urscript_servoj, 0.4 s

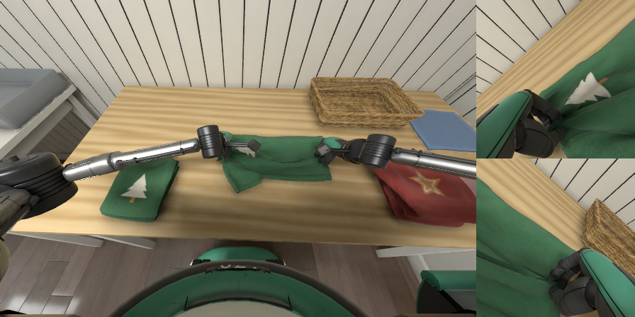R joints 98 80 -121 124 32 -47 74, 447 -296 26, 2 0 -100, 100 -5 2, 0, tips 15 46 121, 25 57 125, 4 58 125, -13 53 122, -27 55 110. L joints 62 37 -80 115 24 -80 75, 467 43 31, 1 1 -100, -100 6 -1, 0, tips 19 -44 122, 24 -59 126, 4 -57 125, -12 -52 121, -27 -54 109. Torso joints 256. Base. Head 0 49. Camera 125 0 498, 57 0 -82, 0 -100 0
servoj([1.7150, 1.4003, -2.1172, 2.1644, 0.5644, -0.8178, 1.2866]) # right
rq_move(255) # right
set_thumb([0.015, 0.046, 0.121]) # right
set_index([0.025, 0.057, 0.125]) # right
set_middle([0.004, 0.058, 0.125]) # right
set_ring([-0.013, 0.053, 0.122]) # right
set_little([-0.027, 0.055, 0.110]) # right
servoj([1.0768, 0.6411, -1.3993, 1.9989, 0.4159, -1.3978, 1.3025]) # left
rq_move(255) # left
set_thumb([0.019, -0.044, 0.122]) # left
set_index([0.024, -0.059, 0.126]) # left
set_middle([0.004, -0.057, 0.125]) # left
set_ring([-0.012, -0.052, 0.121]) # left
set_little([-0.027, -0.054, 0.109]) # left
set_torso([0.256])
set_base([0.000, 0.000, 0.0000])
set_head([-0.0009, 0.8494])

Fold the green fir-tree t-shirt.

servoj([1.7538, 1.3845, -2.0806, 2.1369, 0.6679, -0.8357, 1.2116]) # right
set_thumb([0.019, 0.069, 0.109]) # right
set_index([0.020, 0.040, 0.117]) # right
set_middle([0.005, 0.049, 0.121]) # right
set_little([-0.028, 0.055, 0.110]) # right
servoj([1.1250, 0.6246, -1.3574, 1.9663, 0.4854, -1.4121, 1.2524]) # left
set_thumb([0.020, -0.071, 0.108]) # left
set_index([0.020, -0.039, 0.118]) # left
set_middle([0.005, -0.049, 0.121]) # left
set_base([0.000, 0.000, 0.0001])
set_head([-0.0009, 0.8478])
